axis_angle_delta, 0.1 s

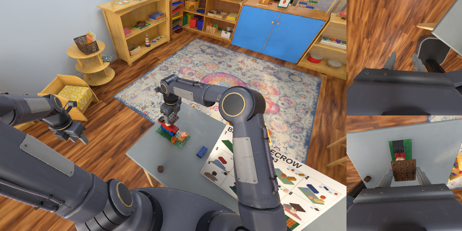R 518 124 144, 0 0 -100, 90 -43 0, 63. L 278 487 187, 0 0 -100, 1 -100 0, 45. Base. Camera 47 17 768, 61 12 -78, 20 -98 0

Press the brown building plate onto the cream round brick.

right position: -0.5 1.6 -0.9; rotation: 0.89 0.00 -0.46 0.1; gripper: 4.9
left position: 0.0 0.0 0.0; rotation: 0.96 -0.03 -0.26 0.1
base: 0.0 0.0 0.0
